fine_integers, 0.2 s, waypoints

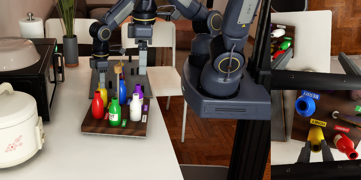R 517 49 877, 0 0 -100, -27 96 0, 23. L 349 383 1109, 0 0 -100, 0 100 0, 110. Base. Camera 348 1308 1474, 2 -90 -44, -100 -3 2
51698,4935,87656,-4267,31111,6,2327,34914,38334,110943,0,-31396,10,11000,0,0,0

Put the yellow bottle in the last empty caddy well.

51698,4908,87346,-4260,31110,8,3627,34916,38324,110946,0,-31401,4,11000,-11,-6,1
